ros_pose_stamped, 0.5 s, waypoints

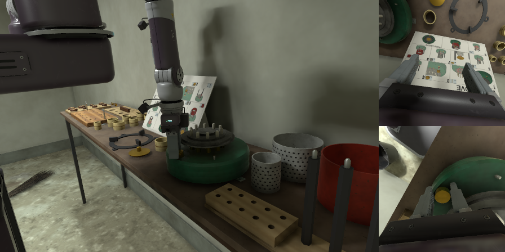R 317 -62 81, -1 0 -100, 68 73 -1, 37. L 487 241 337, 0 -1 -100, 0 100 -1, 94. Base. Camera -36 -625 352, 57 77 -28, 80 -60 -6
right_pose: {position: {x: 0.3167, y: -0.0625, z: 0.0809}, orientation: {x: -0.367, y: -0.930, z: 0.003, w: 0.002}}
right_gripper: {position: 0.0368}
left_pose: {position: {x: 0.4868, y: 0.2408, z: 0.3374}, orientation: {x: 0.000, y: 1.000, z: -0.004, w: 0.000}}
left_gripper: {position: 0.0940}
base: {forward: 0.0000, left: 0.0000, turn_left: 0.000}

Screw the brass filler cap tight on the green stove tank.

right_pose: {position: {x: 0.3146, y: -0.0696, z: 0.0808}, orientation: {x: 0.046, y: -0.999, z: 0.002, w: 0.002}}
right_gripper: {position: 0.0000}
left_pose: {position: {x: 0.4868, y: 0.2409, z: 0.3374}, orientation: {x: 0.000, y: 1.000, z: -0.004, w: 0.000}}
base: {forward: -0.0001, left: 0.0001, turn_left: 0.000}
